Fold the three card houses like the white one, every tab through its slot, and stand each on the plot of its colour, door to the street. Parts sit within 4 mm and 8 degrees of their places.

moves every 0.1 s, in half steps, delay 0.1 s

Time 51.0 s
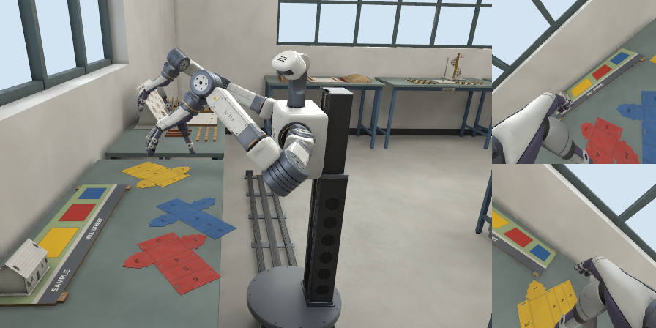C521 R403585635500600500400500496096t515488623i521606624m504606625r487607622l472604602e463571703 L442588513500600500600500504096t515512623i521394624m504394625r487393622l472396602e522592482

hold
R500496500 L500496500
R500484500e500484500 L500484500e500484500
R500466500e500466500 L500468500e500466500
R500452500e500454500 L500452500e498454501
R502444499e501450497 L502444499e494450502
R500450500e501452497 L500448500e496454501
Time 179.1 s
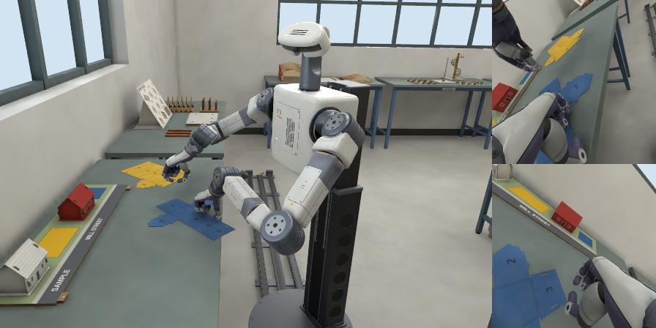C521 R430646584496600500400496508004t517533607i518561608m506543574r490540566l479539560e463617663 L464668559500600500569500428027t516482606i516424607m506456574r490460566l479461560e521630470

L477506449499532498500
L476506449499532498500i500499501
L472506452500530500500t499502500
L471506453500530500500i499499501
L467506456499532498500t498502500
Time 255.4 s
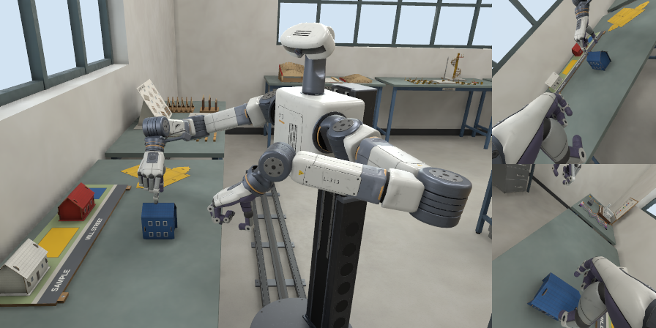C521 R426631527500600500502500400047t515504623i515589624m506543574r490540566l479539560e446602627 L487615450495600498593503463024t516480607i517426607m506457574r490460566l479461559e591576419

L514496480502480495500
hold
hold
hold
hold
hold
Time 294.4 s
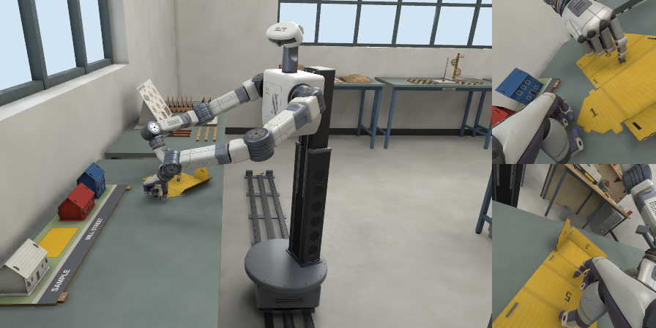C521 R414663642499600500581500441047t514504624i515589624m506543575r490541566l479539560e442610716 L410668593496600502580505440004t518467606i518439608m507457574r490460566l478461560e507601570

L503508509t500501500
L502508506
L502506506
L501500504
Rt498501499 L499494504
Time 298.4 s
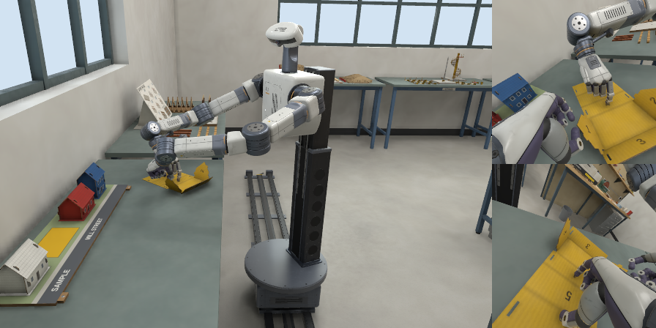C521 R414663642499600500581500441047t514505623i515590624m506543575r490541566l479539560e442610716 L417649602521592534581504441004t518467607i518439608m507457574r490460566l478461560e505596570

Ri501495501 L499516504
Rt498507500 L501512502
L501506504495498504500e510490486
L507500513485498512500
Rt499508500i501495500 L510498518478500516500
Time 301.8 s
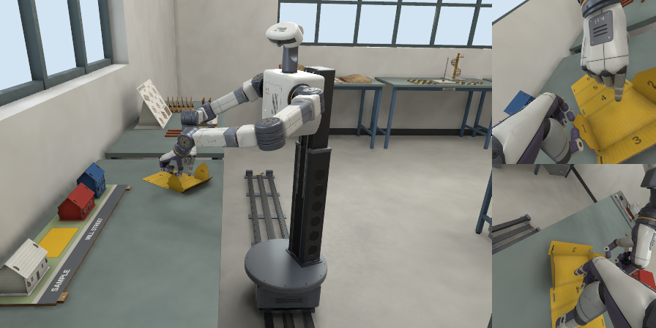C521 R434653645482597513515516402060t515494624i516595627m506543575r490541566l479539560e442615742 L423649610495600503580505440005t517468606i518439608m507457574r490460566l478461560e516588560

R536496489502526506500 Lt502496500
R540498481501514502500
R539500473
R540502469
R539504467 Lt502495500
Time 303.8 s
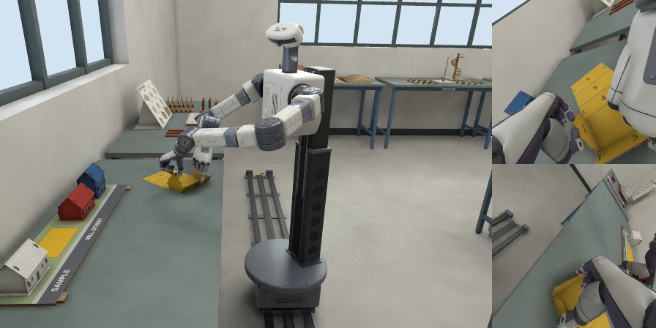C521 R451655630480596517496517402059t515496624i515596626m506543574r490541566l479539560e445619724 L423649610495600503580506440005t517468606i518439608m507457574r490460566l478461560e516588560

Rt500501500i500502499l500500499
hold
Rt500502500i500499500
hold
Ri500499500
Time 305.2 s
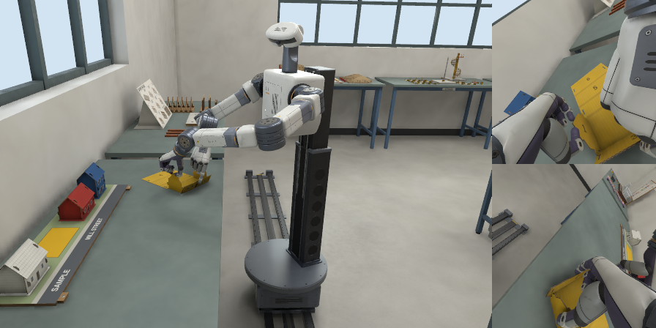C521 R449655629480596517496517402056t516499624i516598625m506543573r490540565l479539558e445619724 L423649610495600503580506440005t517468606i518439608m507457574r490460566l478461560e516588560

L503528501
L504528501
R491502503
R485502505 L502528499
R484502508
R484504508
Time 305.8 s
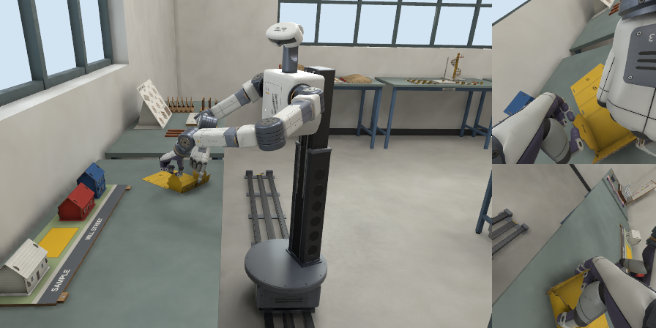C521 R448655630480596517496517402056t516499624i516598625m506543573r490540565l479539558e445619725 L423649610495600503580506440005t517468605i518438608m507457574r490460566l478461560e516588560

R487504505
hold
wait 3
R496502501
R497502503
R493504505
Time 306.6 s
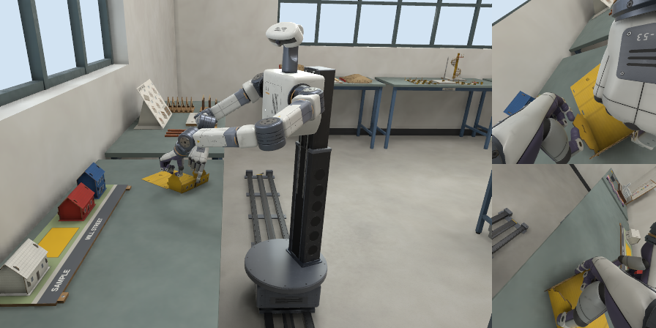C521 R447655631480596517496517402056t516499624i516599625m506543573r490540565l479539558e445619726 L423649610495600503580506440005t517468605i518438608m507457574r490460566l478461560e516588560

R487504507 L501528497
R485504505
R487502505
R491504503
R492504503
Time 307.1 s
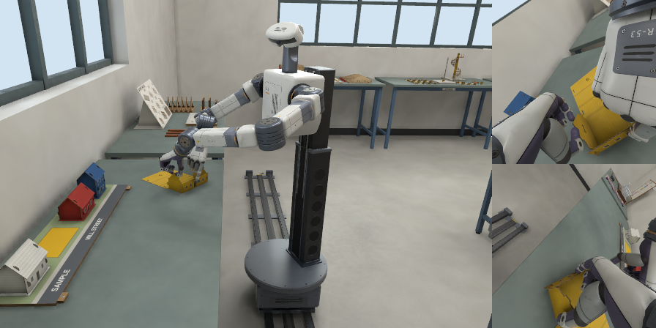C521 R445655632480596517496517401057t516499624i516600625m506543573r490540565l479539558e444618728 L423649610495600503580506440005t518468605i518438608m507457574r490460566l478461560e516588560

hold
Rt499495500m500500502r500500501l500500501 Li500504501
Ri498497501 Lt501493498
hold
Rt500499500
Ri497498501
R496504499500500500500 L495504498500500500500
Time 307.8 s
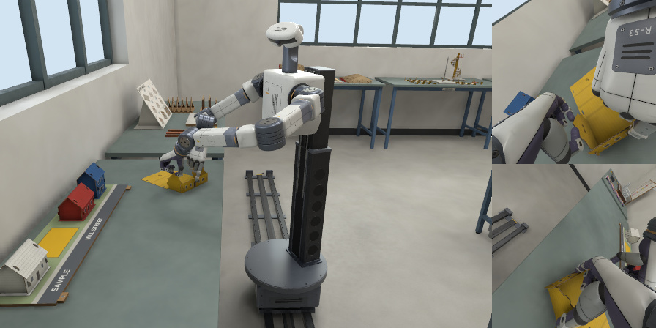C521 R445655633480597517496517401062t515494624i516600625m506543575r490540566l478539559e444618729 L423649610495600503580506440005t518468605i518438608m507457574r490460566l478461560e516588560

hold
Li500504501
R499500498i501500500 Li500503500
Ri501502499 L502508499t500496499i500503499
Ri501501500 L502510499t500498499
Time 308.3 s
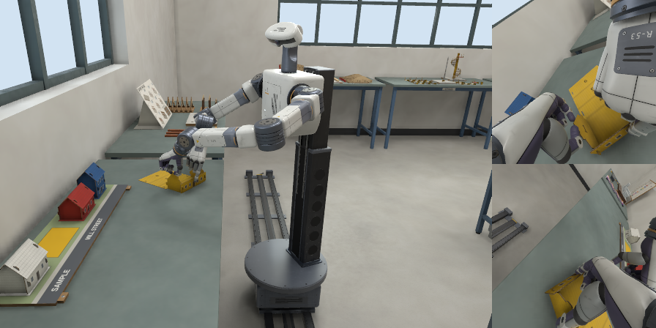C521 R445655633480597517496517401061t515494624i514598626m506543575r490540566l478539559e444618729 L422649610494600504580507441001t518464605i518439610m507457574r490460566l478461560e516588560

L503514501t500499500
L503516503i500503498
R499502498 Lt500500501
R499502496i500501499 Lt500500502i501503498
R497502497 Lt500501503
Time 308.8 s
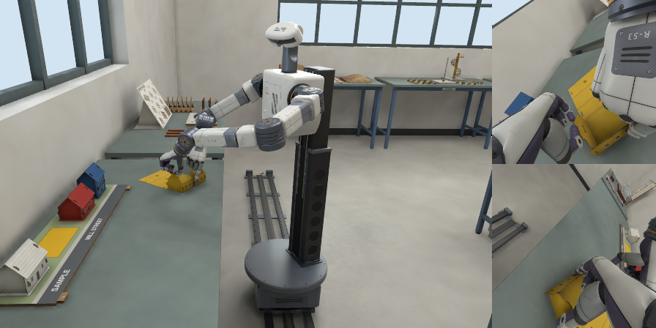C521 R445655633480596517496516401062t515494624i515599626m506543575r490540566l478539559e444618729 L423649611494600504580507441001t518464604i518439609m507457574r490460566l478461560e516588560

Ri500503499 Lt499502503i500503498
Ri500504499 Li500503498
Ri500504499 Lt499503504i500503498
Ri500503499 Lt499503504
Lt499504504
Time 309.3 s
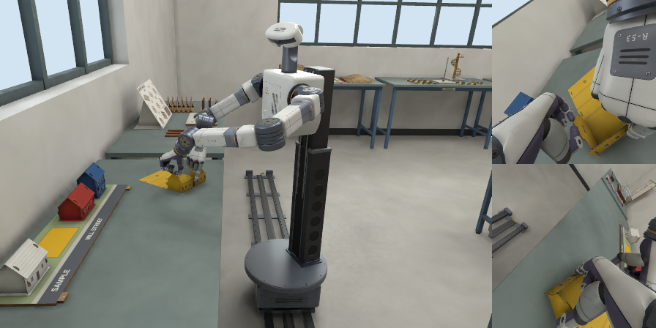C521 R445655633480596517496517401062t515494624i515600625m506543575r490540566l478539559e444618728 L423649611494600504580507441001t518465604i518439608m507457574r490460566l478461560e516588560

hold
Lt500503504i500502499
L501514497
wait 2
R502500499
Lt501501502i500501500
hold
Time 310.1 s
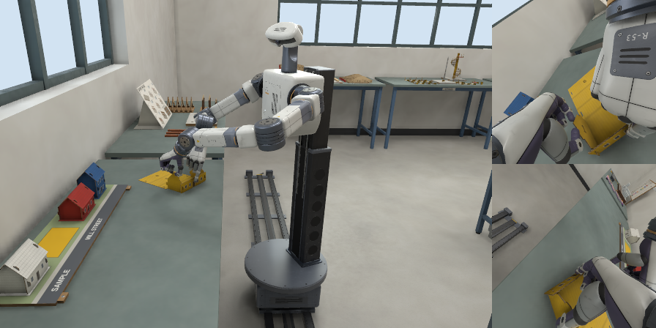C521 R445655633480596517496517401062t515494624i515599626m506543575r490540566l478539559e444618728 L423649611495600504580507440005t517468607i518439607m507457574r490460566l478461560e516588560

Lt501500501
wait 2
L499516496t502499500
L498518494
L498518494t502498500i500501501
Lt501498500
hold
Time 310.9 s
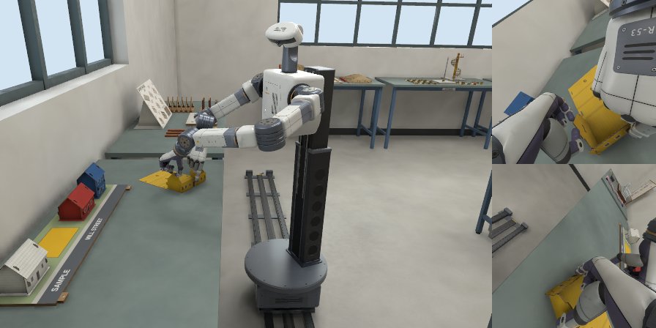C521 R445655633480596517496516401062t515494624i515599626m506543575r490540566l478539559e444618728 L422649610494600504580507440006t518469607i518439607m507457574r490460566l478461560e516589560

L501518497t501497499i499501502
hold
Lt501496499i499500502
hold
Lt501496498
Li499500503
Rt500496500i500504499
R504500501 Lt501496498
R511492502t500497499 L501514497t501498499i499498502
R511476502 L499506498t501499499
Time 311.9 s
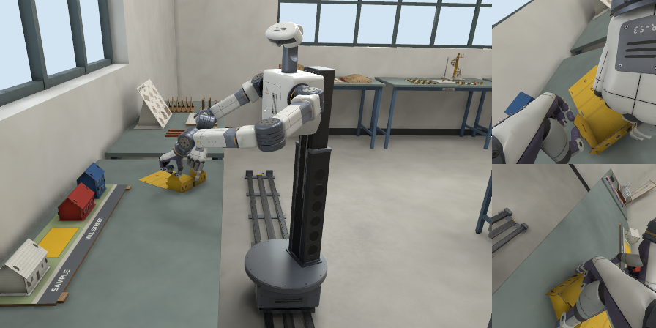C521 R446654633480596517496517401067t515491624i515602625m506543575r490540566l478539559e444618728 L422649610494600504580507440005t518468606i518438608m507457574r490460566l478461560e516589560

R507460502 L499494498i499498502
R503448501 L497480499i499499501
R498446505t500511501i500492501 L500470500502496499500t499499501i500502500
R483454519t500514499i500488501 L511474502511484502500t499500501i501503498
R468470535t500514496i500488498 L522486501520474503500
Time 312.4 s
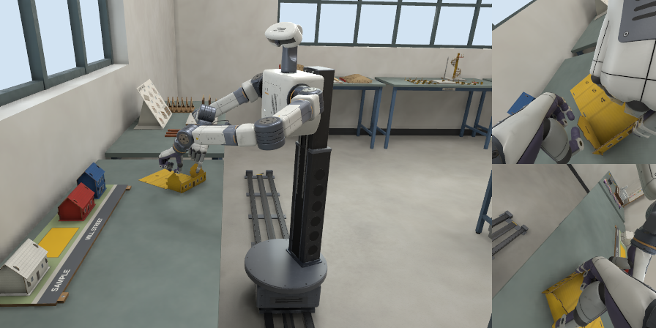C521 R447643634480596517496516401059t515496624i515598626m506543575r490540566l478539559e442615727 L422645610495600505581507442005t518467606i517437609m507457574r490460566l478461560e516587559

R455484539t500511490i500490492 L526494501525470504500e541502477
R448494538t501512484i501488483 L524496502524470502500e539502480
R445500537499504498500t501511487i501489485 L525500504524468502500e540506481
R444504535497508497500t501512491i501490490 L527502503525468504500e543512483
R444508533495512498500t501510497i501490497 L527504503525468504500
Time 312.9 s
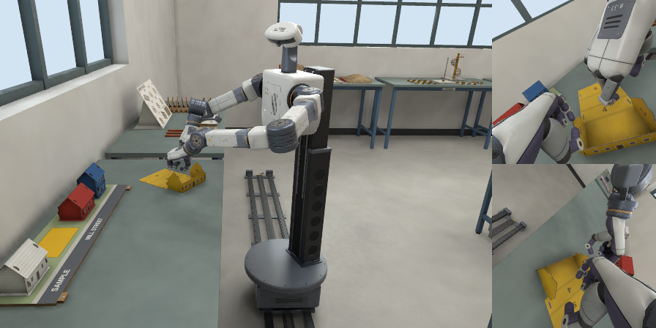C521 R435640644481597517495516401028t516517608i516577609m506543575r490540566l478539559e440611737 L428644612488597523593519469004t518467606i518439608m507457574r490460566l478461560e527588554

R443510531492514496500t501512499i501489499 L527504503525468504500
R442512529492516496500t501508500i501488500 L525506506525468504500
R440514528492516496500i501495500 L525510506525468504500
R440516521492516496500t501502500i501495500 L524512508525468504500
R440520517492516496500t500496500i500498500 L522512509525468504500
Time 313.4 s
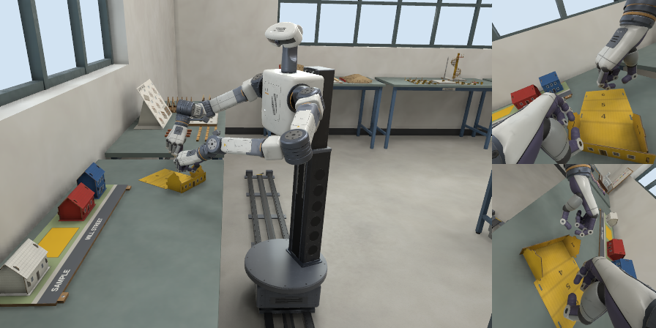C521 R420643651486598512483510402008t517530607i518564608m506543575r490540566l478539559e442612747 L435645614476589538597526501004t518467606i518439608m507457574r490460566l478461560e538596551

R441520514492516496500t500495500i500499500 L519514510525468504500
R440522517492518496500t500502500i500499500 L517516513526468501500
R440522517492518496500 L516518515527470503500
R440522515492516496500 L512518515525470504500
R440520515492516496500t500500499i500498499 L511522513525468504500
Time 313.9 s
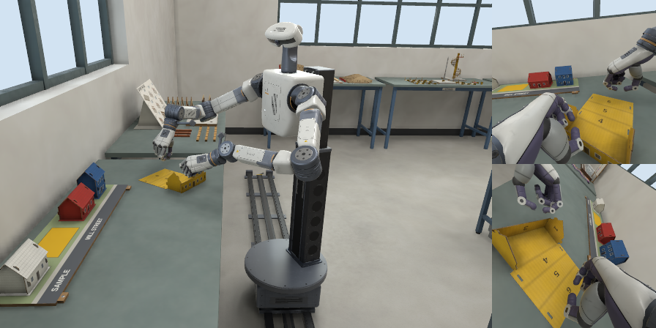C521 R404648655492599507468504405007t518530607i518562608m506543575r490540566l478539559e443614750 L439648617461578549591525533004t518467606i518439608m507457574r490460566l478461560e549612555

R441522514492516496500t500502498i500496498m500500498r500500499l501500499 L510520516525468504500
R441524514492516496500t500500499i500499500m500501500r499500500l501500500 L508522516525468504500
R445528511490516497500t500502499i500498499m500500499r500500499 L507520519523468505500e522564550
R450538509490516497500t500501501i500502501m500500501r500500501l500500501 L508522516522468503500
R459544504492516496500 L507520514522472503500
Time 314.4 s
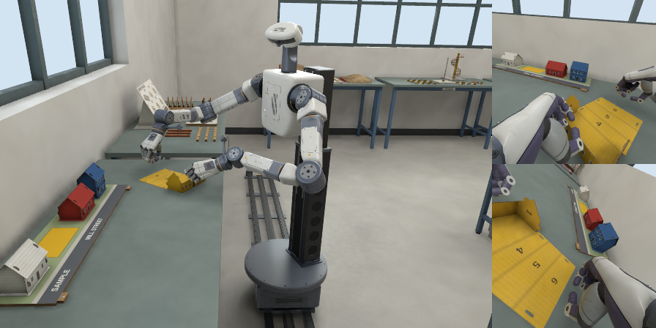C521 R391654658496600502457500410005t517532605i518560607m506543574r490540566l479539559e444615749 L440653621446567551579518559004t518467606i518439608m507457574r490460566l478461560e556629566

R474548499495514498500 L503520509513482502500
R489546493495512498500 L499518504
R497540492 L500516500
R498528494 L500514500
L500516500
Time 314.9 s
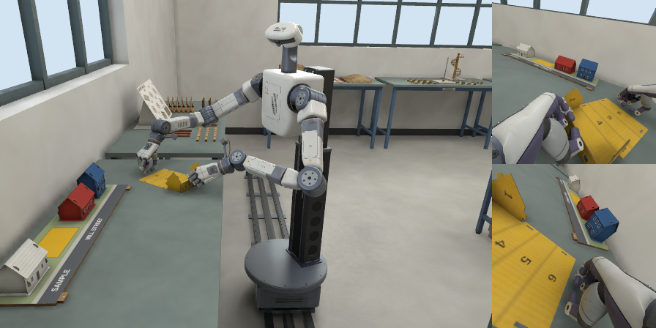C521 R385666657499600497447497415004t517533606i518561608m506543574r490540566l479539560e446619746 L441657623438561549569513571004t518467606i518439607m507457574r490460566l478461560e559638574

L498520501
L498524501i500501500
R497502499 L498526501t500497499i500504499m500500498r500500498l500500498
Lt500495499i500506499m500500497r500500497l501500497
Lm500500497
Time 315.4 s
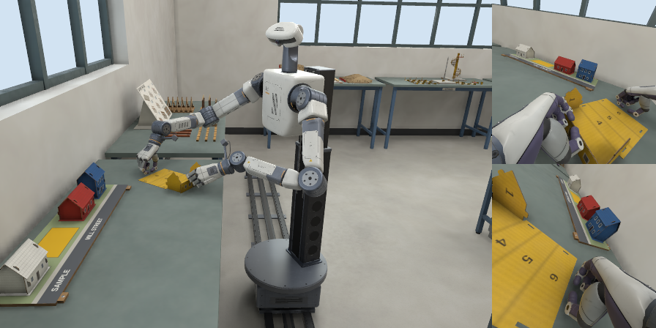C521 R385667657498600497447496415004t517533606i518561608m506543574r490540566l479539560e446620745 L441657623437560549569514571003t518466604i519439606m507457573r490460565l478461559e559638574

L501524502m500500497r500500497l501499497
Lm500500497r500500497
Lt500499501i500503501m500500497l500500498
R502488493499500498500 L499524504t500500501i500502501m500500497r500500497l500500498
R506470487496500495500e490486501 Lt500501501i500501501m500500497l500500498
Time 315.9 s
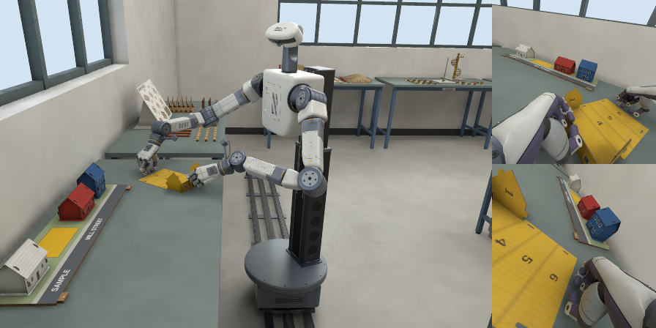C521 R385667657499600497447496415004t517533606i518561608m506543574r490540566l479539560e446620745 L440657623437561549569514571000t518463603i519441605m507457568r491460561l479460555e559638574

R513444478495500493500 L498524505t500502502i499500502l500499498
R518428472497500492500 Lt500503502m500499499r499498499l500499500
R521416465495500493500 Lm500500501r499499501l500500501
R523416464495500493500 Lt500503503i499499503m500500503r500499502l500501502
R530424460495500493500 Lm500500504r500500503l500501503
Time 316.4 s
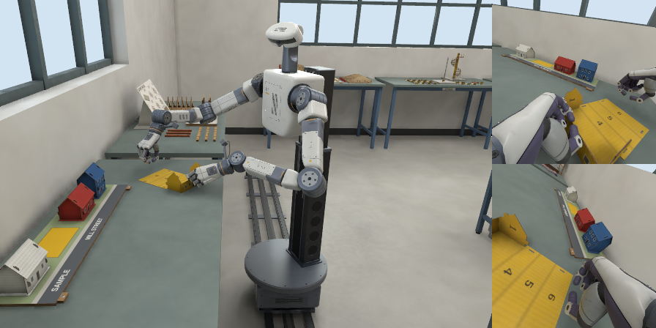C521 R390650650504600493446496416004t517533606i518561608m506543574r490540566l479539560e443615744 L440657623437561549569514571000t518463603i519441605m507456566r490459559l478459554e559639574

R536434451495500493500 Li499500502
R544456438497500491500 Lm500500501
R550478431497500491500 Ll501500500
R556494425495500493500 Li499499502
R556502425495500493500
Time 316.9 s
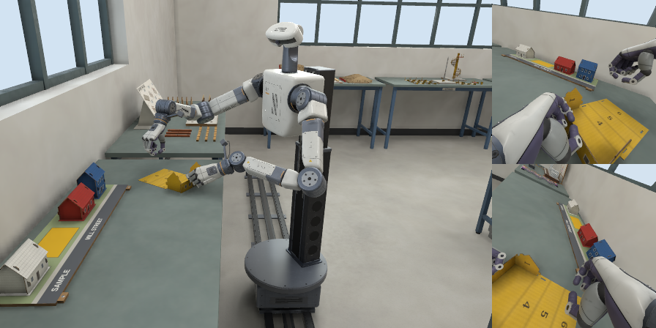C521 R402637635510599489446497416004t517533606i518561608m506543574r490540566l479539560e441612736 L440657623437561549569514571000t518463603i519441605m507456569r490459562l479460556e559639574

R556510425495500493500
R556518425495500493500e510510450 Li499500502
R551526433495500493500 Lt500502502
R543532442495500493500 Lr500500499
R533530454495500491500 Lm500500499l500500499
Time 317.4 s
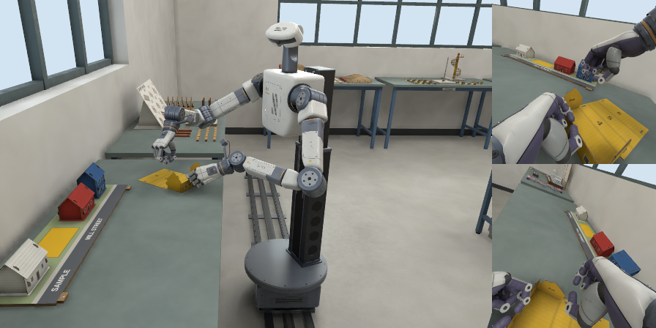C521 R417640617516598486446496416004t517533606i518561608m506543574r490540566l479539560e443615723 L440657623437561549569514571000t518463603i519441605m507456569r490459562l479460556e559638575

R525526463495500491500
R512528479
R504538492
R498540501
R496532501
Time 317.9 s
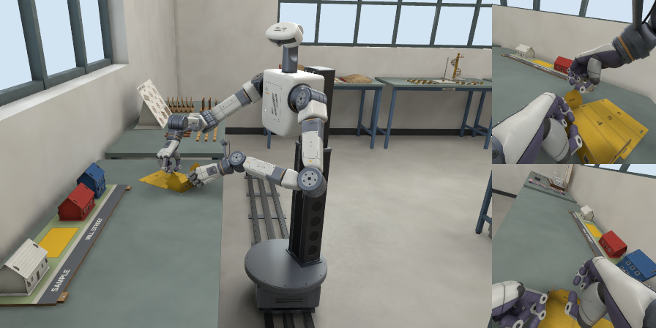C521 R423648611520597483446496416004t517533606i518561608m506543574r490540566l479539560e447619718 L440657623437561549569514571000t518463603i519441605m507456569r490459561l479460555e559638575

R496520499
Lm500500501l500500501
Lt500503503
Rt500502500i500498500 Lr500500501
Rt500505500i500495500
hold
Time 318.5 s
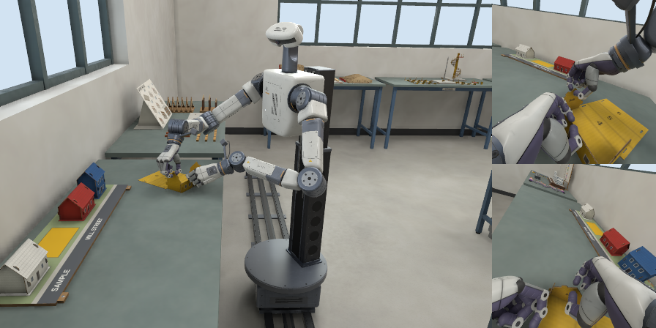C521 R423651611520597483446496416003t517534606i518560608m506543574r490540566l479539560e448621718 L440657623437561549569514571000t518463603i519441605m507456569r490459562l478460556e559638575

Ri500495500 Lt500502502
Ri501495500 Lm500500499r500500499l501500499
Rt500501500i501495500
Rt500502500
Rt500499499i500499499
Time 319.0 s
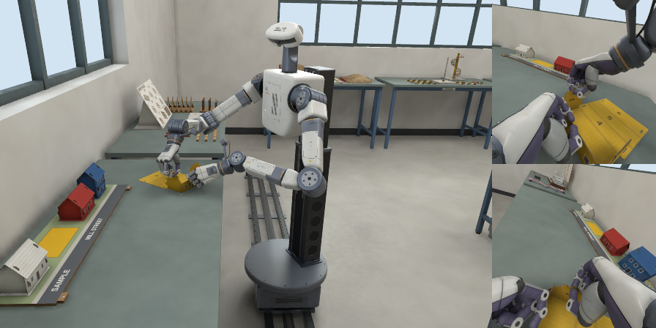C521 R423651611520597483446496416000t517538607i519553608m506543574r490540566l479539560e448621718 L440657623437561549569514571000t518463603i519441605m507456568r490459561l479460555e559638575

Rt500500498i500498498m500500498r500500498l500500498
Rm500500497r500500497
Rt500502499i500497499m500500497l501500497
Rm500500497r500500497
Rm500500497l500501498
Rr500501498
Rm500500499
Rt500501500i500499500m500500501r500500501l501499501
Rt500498500i500502500l501499501
Rt500496500i500504500
Rt500493500i499509499m500500501
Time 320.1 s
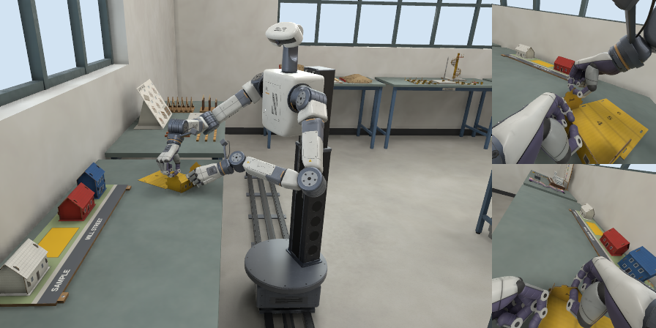C521 R423651611520597483446496416000t517537606i519552608m507543570r490541563l479539557e448621718 L440657623437561549569514571000t518463603i519441605m507456568r490459561l479460555e559639575

Ri499509500m500500502r500500502l500500502
Rt500498501
Rm500500502r500500502
Rm500500503l500500501
R497500499r500500501l500500501
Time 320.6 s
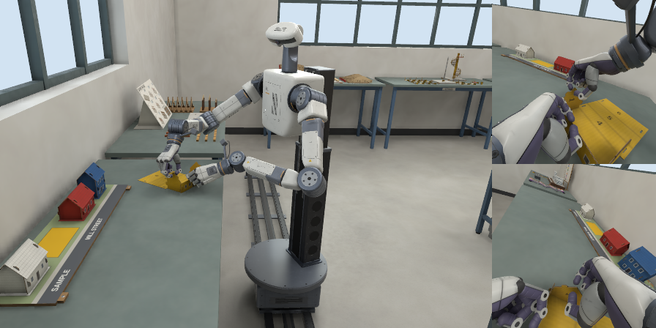C521 R423651611520597483446496416006t517532607i518562608m507543572r490540565l479539559e448621718 L440657623437561549569514571000t518463603i519441605m507456568r490459561l479460555e559639575

R497496499
R497488499
R497480499
R496470499
R496470499
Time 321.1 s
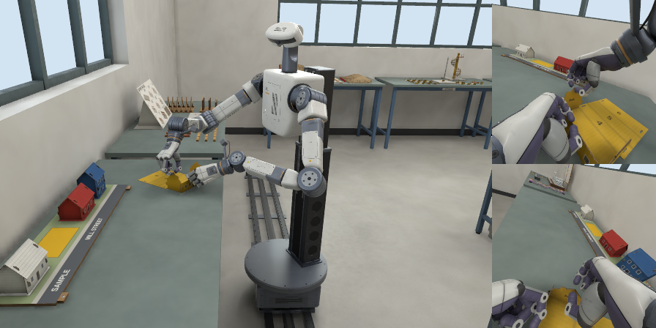C521 R423648611520597483446496416006t517532607i518562608m507543574r490540566l479539559e447620718 L440657623437561549569514571000t518463603i519441605m507456568r490459561l479460555e559639575

R497482499
hold
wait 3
R495504498
hold
hold
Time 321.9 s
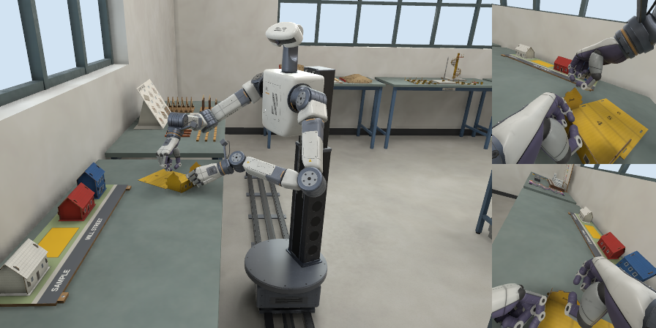C521 R423644611520597483446496416006t517532607i518562608m507543574r490540566l479539559e446619717 L440657623438561549569514571000t518463603i519441605m507456568r490459561l479460555e558639575

hold
R484494514503500501500t500501499i500499499
R471482532504500505500t500504498i500496498m500500498r500500499l500500499
R456472550505500507500t500502499i500498499m499500500r499500500l501500500
R447470561505500507500t501503499i501497499m500500498r500500499l500500499
R439476568504500505500t500498501i500501501m500500501r500500501l500500501
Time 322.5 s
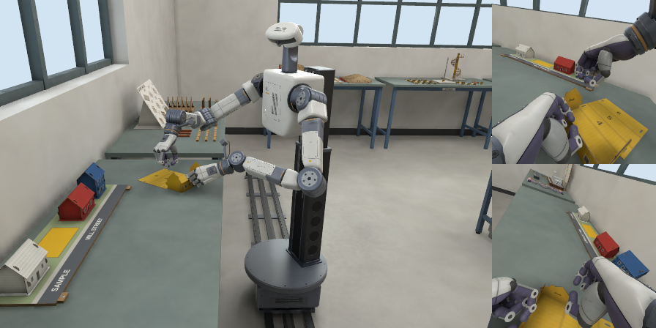C521 R418641617517597485446496416002t517534605i518560607m506543573r490540565l479539559e444617721 L440657623438561549569514571000t518463603i519441605m507456568r490459561l479460555e558639575

R438486571504498505500t500498501e485480552
R435494574505498507500e487480553 Lm500500501
R437500573505500507500e490484550
R438512571505500507500
R441524568505500507500
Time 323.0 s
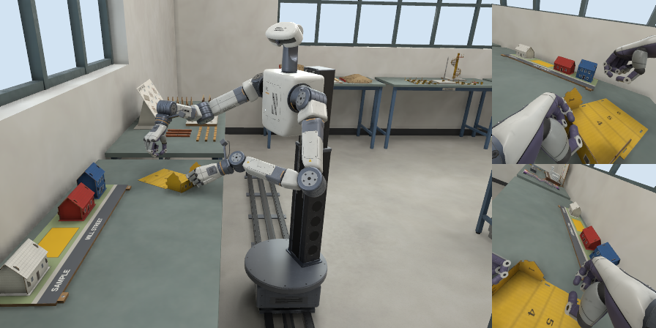C521 R402637635511599489447496416004t517533606i518561608m506543574r490540566l478539560e441612735 L440657623438561549569514571000t518463603i519441605m507456569r490459561l479460555e559639575

R449548559504500505500
R454568550505500507500
R465582538505500507500
R470586534505500507500
R473584531505500507500
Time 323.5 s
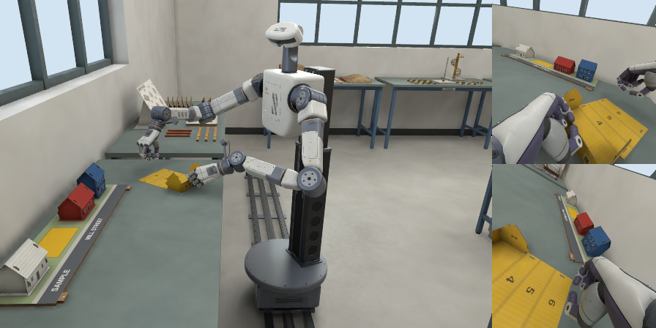C521 R390649650505600492447496415004t517533606i518561608m506543574r490540566l478539560e443615743 L440657623438561549569514571000t518463603i519441605m507456569r490459561l479460555e558639575

R476574528505500507500
R481558519505500507500
R488542513505500507500
R491524505
hold
